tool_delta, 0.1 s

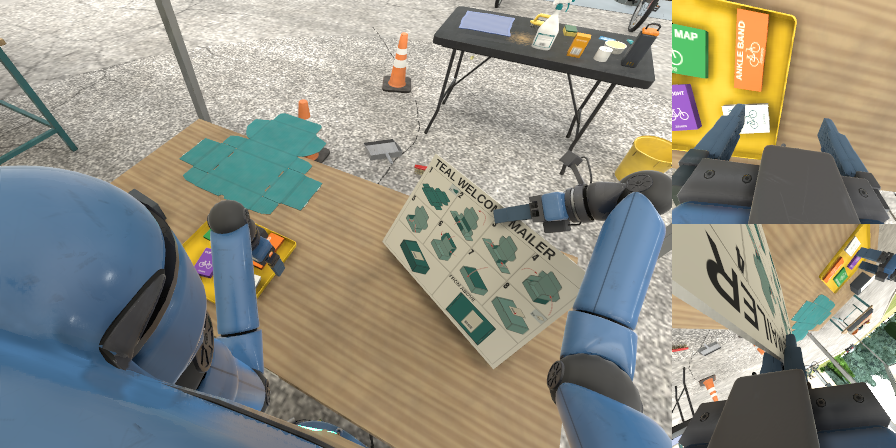R 351 531 446, -62 69 38, -78 -48 -40, 7. L -187 716 450, 11 98 18, 87 -1 -49, 94. Base. Head 32 51. Camera 1627, 0 78 62, 100 0 0

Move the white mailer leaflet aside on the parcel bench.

R513455458511491514493 L500500500 B500500500
